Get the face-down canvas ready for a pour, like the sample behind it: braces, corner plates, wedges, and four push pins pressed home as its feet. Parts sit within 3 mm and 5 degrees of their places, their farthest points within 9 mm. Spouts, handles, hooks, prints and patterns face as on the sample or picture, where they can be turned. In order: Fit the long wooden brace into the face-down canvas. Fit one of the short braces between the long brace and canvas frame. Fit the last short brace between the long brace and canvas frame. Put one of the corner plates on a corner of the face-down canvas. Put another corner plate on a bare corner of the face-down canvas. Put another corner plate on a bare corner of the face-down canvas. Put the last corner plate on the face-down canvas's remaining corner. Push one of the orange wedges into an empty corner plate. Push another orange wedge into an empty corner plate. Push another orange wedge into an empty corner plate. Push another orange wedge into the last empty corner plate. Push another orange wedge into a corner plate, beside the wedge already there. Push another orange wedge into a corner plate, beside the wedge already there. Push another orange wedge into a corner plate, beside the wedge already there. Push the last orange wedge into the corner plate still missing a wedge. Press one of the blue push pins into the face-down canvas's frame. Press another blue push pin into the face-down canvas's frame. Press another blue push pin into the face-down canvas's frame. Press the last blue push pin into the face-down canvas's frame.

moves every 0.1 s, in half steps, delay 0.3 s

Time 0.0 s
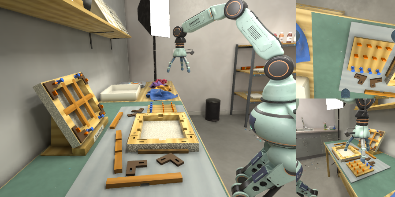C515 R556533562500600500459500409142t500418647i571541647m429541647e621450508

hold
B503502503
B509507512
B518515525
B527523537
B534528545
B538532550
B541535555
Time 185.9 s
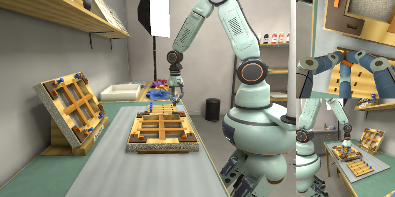C515 R538571496500600501404500529006t500488647i509505647m491505647e584440470

R501516493
R499504498500498500500
R500500500
hold
hold
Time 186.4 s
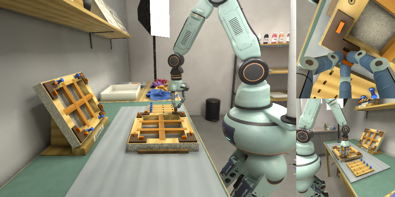C515 R538575488500600500400500505006t500488647i509505647m491505647e582441467

R498504501497500499500
R497508499495498498500
R498510501
R500512500
R502512499
R500512500
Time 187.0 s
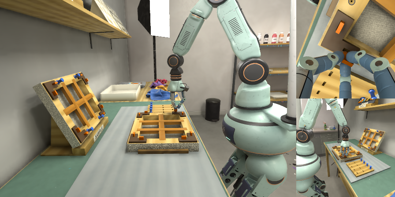C515 R537576487501600498400501505006t500488647i509505647m491505647e581442468

R498510501
R500510500
hold
R500504500499500498500
hold
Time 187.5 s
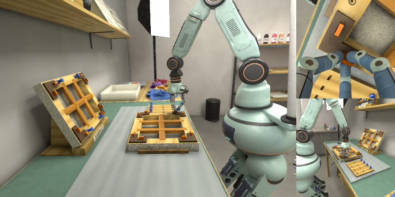C515 R537579488501600498400501504006t500488647i509505647m491505646e578443469

hold
R500502500t500500499i500501500m500501500
R500498500t500500499i500501500m501500500
R500490500503500501500t500499500i501500500m499500500
R500480500504500503500t500497501i502501500m498501500
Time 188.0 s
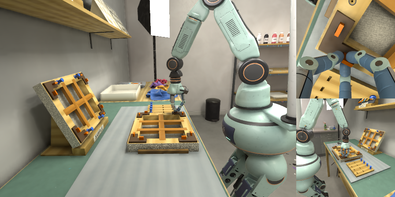C515 R537580488502600497400502504006t500488647i509505647m491504646e577443469

R502474499t500497500
R502476499503500501500t500498500i502502500
R500486500m499501500
Rt500501500m499501500
hold
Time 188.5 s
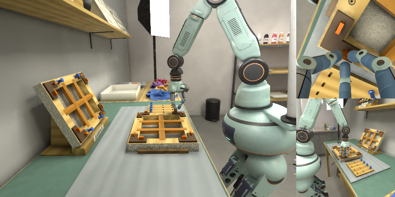C515 R537576487500600499400500504011t500485647i511506647m489505647e581441468

hold
R498500501t500505500i495497500m505498500
R496502500t500505500
R494504501t500505500i495497500m505498500
R494504501t500505500i494497499m505497500
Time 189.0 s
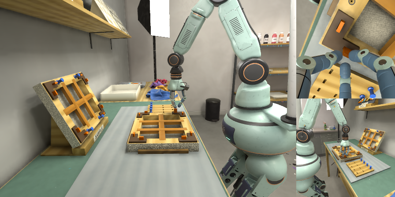C515 R537574488500600500400500504013t500486647i512507647m488506647e582441467

R496504502t500505500m505497500
R498506501t500503498i495497497m504497497
R497512499t500505497i493496496m506496496
R499518498t500506497i493496496m506496496
R502524499t500507498i491495496m509495496
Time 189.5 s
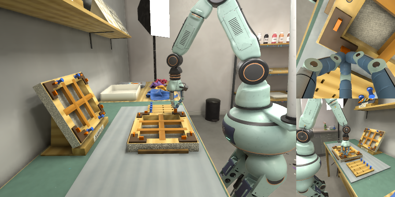C515 R536575488500600500400500504000t500492648i507504648m493504648e581441467

R502532499t500510495i486492492m513493492
R500534500t500512494i484490490m516491490
R500534500
hold
R497534499
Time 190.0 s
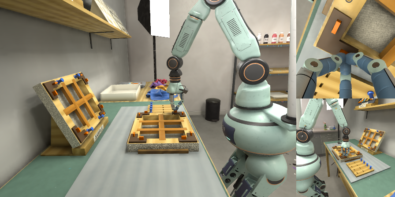C515 R536579488500600500400500504000t500494646i505504646m493504647e578443469

hold
R500532500
R500524500
R500510500
R500490500
R500472500
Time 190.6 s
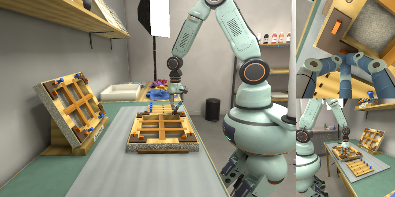C515 R536579488500600500400500504000t500494646i505504646m493504647e578443468

R500464500
R502470499
R500484500
hold
hold
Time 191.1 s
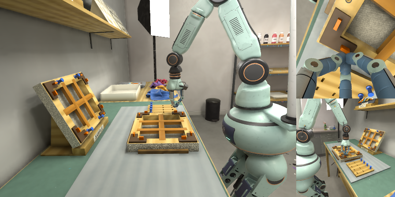C515 R536572487500600500400500504000t500494647i505504647m494504647e583440466

hold
R492492506t500509496i488492493m512493493
R479486516t500502497i494496495m506496495
R459488530t500492499i506503498m495503498
R440496546t500485499i513508499m487507499
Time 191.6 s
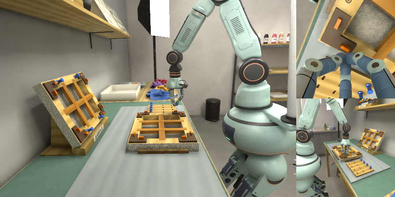C515 R536571488500600500400500504000t500494647i505504647m494504647e584440466

R427506556t500486501i513508501
R421514559m491505501
R420520559501502502500t500497500
R423524558
R431532552t500501500i501500500m500501500
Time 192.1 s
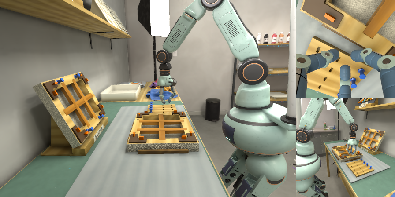C515 R521570499501600500400501504025t500479647i517510646m483509646e576444471

R441540545
R463540528
R484534512
R496518502
hold
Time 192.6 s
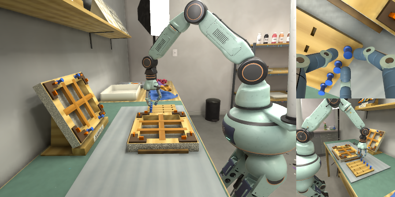C515 R503578513501600500400501505029t500478647i519511647m481511646e561458481

hold
hold
R500512500
R500524500
R500530500
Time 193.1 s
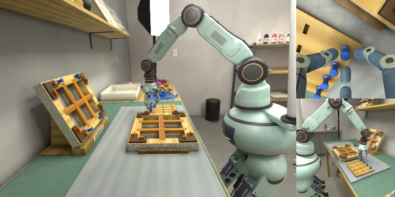C515 R501582513500600500400500505028t500478647i519511647m481511646e558461483

R500528500
R502516499
R502504499
hold
hold
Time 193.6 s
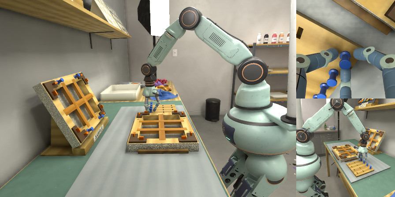C515 R502588513500600500400500505028t500478647i519511647m481511646e555464484

Rt500505500i495497500m504498500
hold
Rt500505500i495497500m504498500
Rt500505500i495497500m504497500
Rt500505500i495497500m504497500
Rt500505500i495497500m504497500
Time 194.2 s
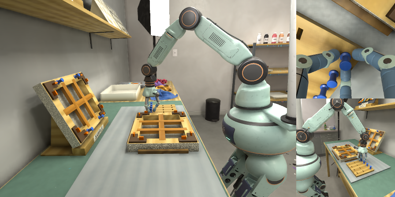C515 R502588513500600500400500505022t500482647i516510647m483510646e555464484

Rt500505500i495497500m504498500
Rt500502499i497498498m502499499
Rt500503498i496497497m504498498
hold
hold
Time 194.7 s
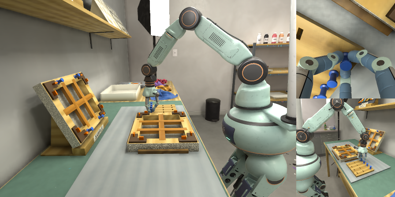C515 R502588513500600500400500505010t500488647i511506648m488507647e555464484

R500484500i496498498
R502466499500498500500
R515456484500494500500
R533454467500488500500
R553458447500482500500
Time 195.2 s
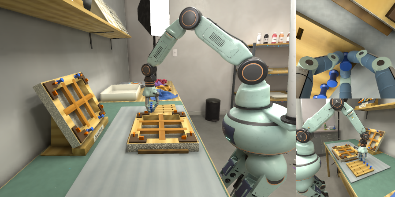C515 R502587513500600500400500505009t500489647i510506647m488507647e556463484

R566466429499478498500
R574476422499476498500
R576484421499474498500
R576490421499474498500
R577494418499474498500
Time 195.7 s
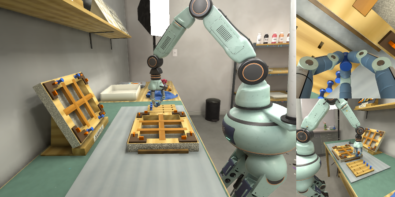C515 R514575500500600500401500490009t500489647i510506647m488507647e570448473

R576498421499474498500
R575502423497474499500
R564510433497478499500
R551516448499482498500
R531524468499488498500
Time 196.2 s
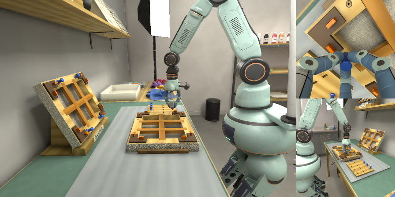C515 R533573480500600501405500468009t500489647i510506647m488507647e582440464

R513526485
R503518496
hold
R500500500
hold
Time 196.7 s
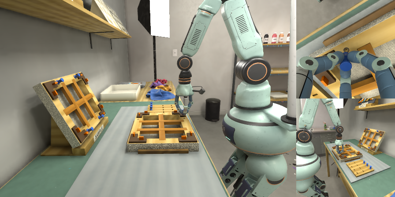C515 R545578468500600500411500455009t500489647i510506647m488507647e585439460

hold
R500506500
R500514500
R500516500
R500514500
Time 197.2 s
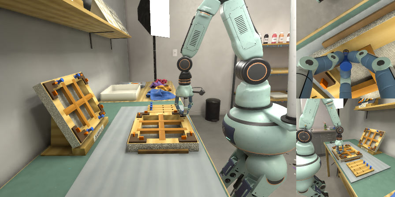C515 R545579468500600500411500455009t500489647i510506647m488507647e584439461

R500516500
R500520500
R500522500
R500524500
R498524501
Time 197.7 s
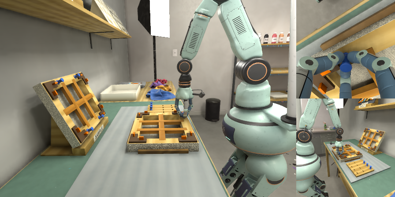C515 R545582468500600500411500455009t500489646i510506646m488507647e581441461

R498530501
R498530501500500500500
hold
R498522501
R498516501
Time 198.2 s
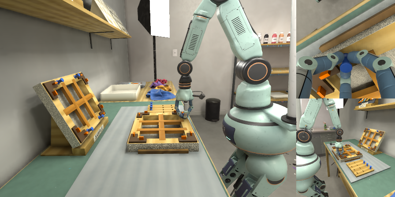C515 R545584468500600500411500455009t500489646i510506646m488507646e579442461

R498508501
R498500501
R498500501
hold
hold
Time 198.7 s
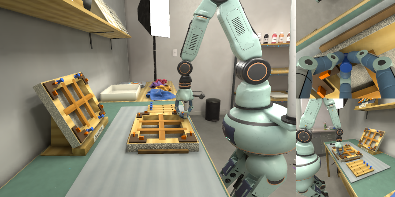C515 R545583468500600500411500455009t500488646i510506646m488507646e580441461

R500500500t500501499i498499499m502499499
Rt500501500i499500500m501500500
R498498501t500498500i502501500m498501500
R498494501t500496500i504502500m496502500
R500488500t500490500i508505500m492505500
R500480500i507504500m494503500
R502476499t500495500m497502500
R500474500
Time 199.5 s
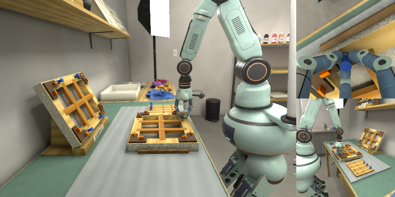C515 R545583468500600500411500455014t500486647i512507647m486507647e580441461

R500476500
R500478500
R500488500
hold
hold
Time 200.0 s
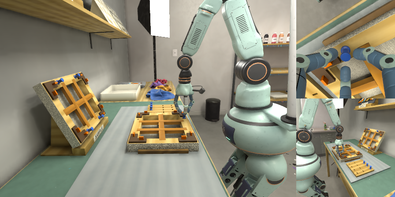C515 R545576468500600500411500455028t500478647i519511647m481511647e587438460

R496488506
R490478516500504500500
R473478537500510500500
R455486560500516500500
R441494578500520500500
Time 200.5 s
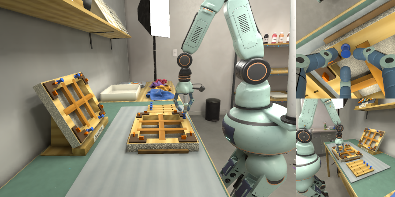C515 R544573468500600500411500455028t500478647i519511647m481511647e590437460

R434498586500522500500
R434502586502524499500
R433506588503524501500
R433512588501524502500
R433516588501522502500
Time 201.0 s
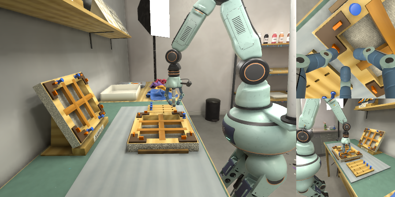C515 R530570488500600499404500471028t500478647i519511647m481511647e580442468

R435520588502522499500
R436522585502522499500
R440530579501522502500
R448538568501520502500
R466546545503512501500
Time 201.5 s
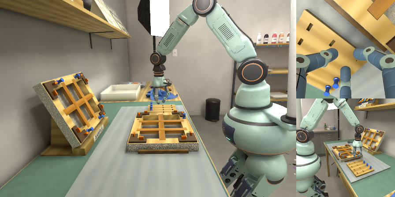C515 R512574512501600499400501493028t500478647i519511647m481511647e565454481

R484550518503504501500
R495542504
R500532500
R500518500
hold
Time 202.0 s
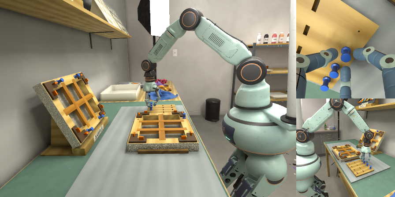C515 R502584525501600500400501505028t500478647i519511647m481511647e557465489

hold
hold
Rt500505500i495497500m505498500
hold
Rt500505500i495497500m505497500
Rt500505500i495497500m505497500
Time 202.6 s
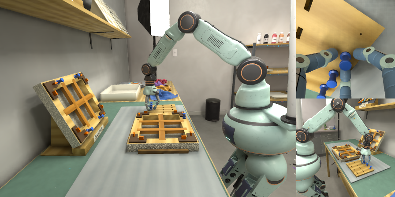C515 R502588525500600500400500505028t500478647i519511647m481511647e555467490

Rt500505500i495497500m505497500
Rt500505500i495497500m505497500
Rt500505500i495497500m505497500
Rt500503498i496498497m504498497
Ri496498497m504497497
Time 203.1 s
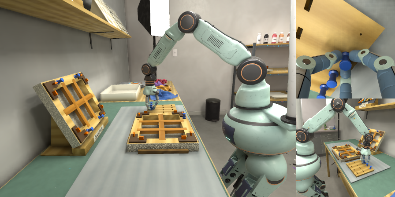C515 R502588525500600500400500505012t500486647i512507647m488507647e555467490

hold
Rm504498498
hold
hold
R500484500
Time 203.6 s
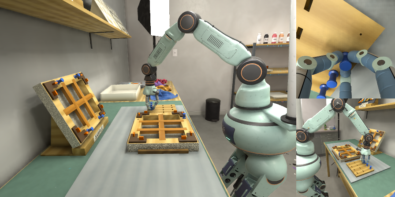C515 R502588525500600500400500505009t500487646i511506647m489506647e555467490

R498466496
R494456483500496500500
R487452462500490500500
R477456436500482500500
R470460417500476500500
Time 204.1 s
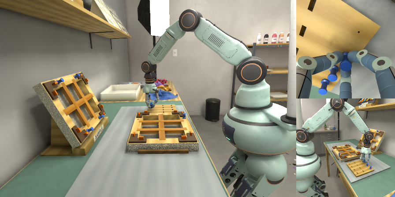C515 R502582523500600500400500504009t500487646i511506647m489506647e557464488

R467470405500474500500
R465478401498472501500
R466484403498472501500
R465488401500472500500
R464496400499472498500
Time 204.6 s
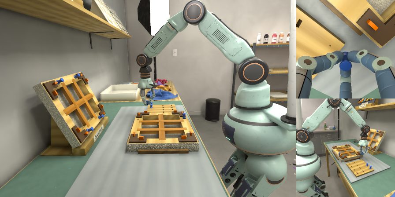C515 R495573503500600501401500485009t500487646i511506647m489506647e559458478

R465504406497474499500
R473516422498478501500
R480528443498484501500
R487532468500490500500
R496530491
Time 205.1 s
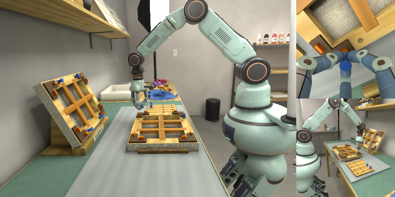C515 R485572477500600500408500460009t500487646i511506647m489506647e555459466

R500520500
hold
hold
hold
R500506500
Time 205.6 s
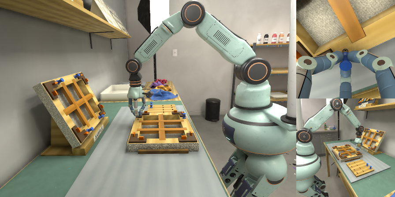C515 R483579471500600500411501454009t500487646i511506647m489506647e551463463

R501512497
R501514497
R500514500
R501516502
R503518501
R504520498
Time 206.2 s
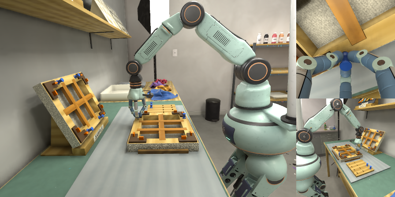C515 R483581471500600500411500454009t500487646i511506647m490506647e550464463

R504524498
R504528500
R504528500
R504528500499500498500
hold
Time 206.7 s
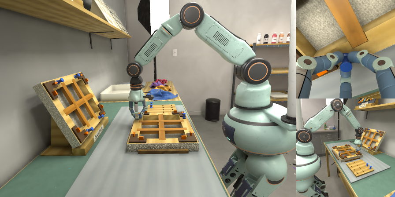C515 R483583471499600500411500454009t500488646i510506646m490506646e549465463

R502520499
R502514499
R500506500
R500498500
R500498500
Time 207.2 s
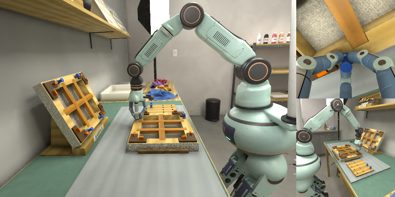C515 R484583471499600500411499454009t500488646i510506646m490506646e549465463

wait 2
R500498500t500501500i498499499m502499499
Rt500500499i499500500m501500500
R500496500t500498500i502501500m498501500
R500494500t500496500i504502500m496502500
R500486500t500492500i508505499m492505499
R500480500i507504500m493504500
